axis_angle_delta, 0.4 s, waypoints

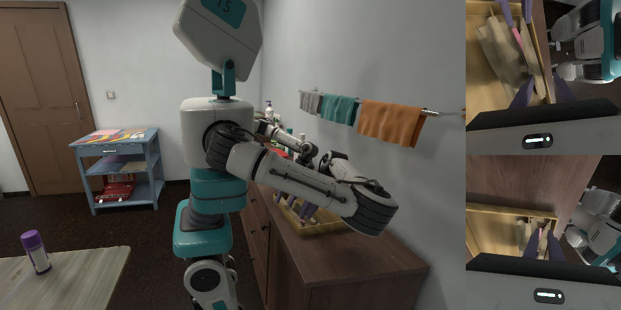R 368 -55 68, -19 24 -95, -98 -9 18, 21. L 332 79 46, -46 -16 -88, -89 3 46, 53. Base. Camera -10 -725 588, 14 93 -35, 99 -15 -2

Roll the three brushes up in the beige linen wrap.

right position: 0.0 0.0 0.0
left position: -1.0 0.0 1.6; rotation: -0.02 -0.98 0.20 5.0
